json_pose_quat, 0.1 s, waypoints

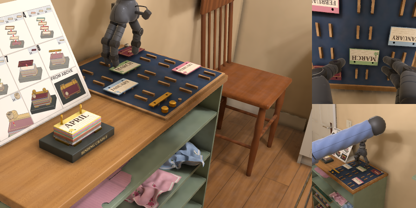R 758 -274 862, 0 0 -100, 20 98 0, 105, tips 0 -65 177, 15 63 178, -15 63 178. Camera 264 880 1346, 27 -84 -46, -94 -34 7
{"arm": {"position": [0.758, -0.274, 0.862], "rotation": [0.000, 0.100, 0.995, 0.000], "gripper": 0.105, "thumb": [0.000, -0.065, 0.177], "index": [0.015, 0.063, 0.178], "middle": [-0.015, 0.063, 0.178]}}

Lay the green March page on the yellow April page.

{"arm": {"position": [0.760, -0.276, 0.854], "rotation": [0.000, 0.101, 0.995, 0.001], "gripper": 0.106, "middle": [-0.015, 0.064, 0.178]}}
